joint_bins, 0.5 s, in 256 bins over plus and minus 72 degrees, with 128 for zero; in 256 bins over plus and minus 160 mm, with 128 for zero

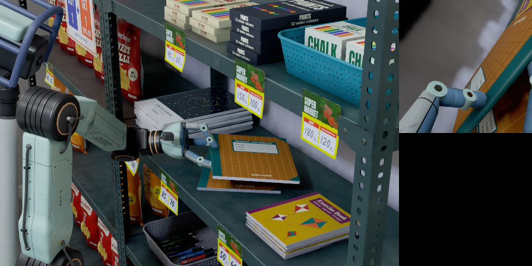R joints -36 -8 132 -111 84 -49, 439 24 104, 80 -59 13, 10 -8 -99, 111, tips 0 21 120, 71 46 145, -72 46 145. Torso joints 283. Camera -288 -1301 763, 41 82 -39, 89 -46 -2

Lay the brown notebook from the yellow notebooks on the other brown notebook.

120 127 135 125 121 134 194 128 128 128 128 128 128 128 128 128 128
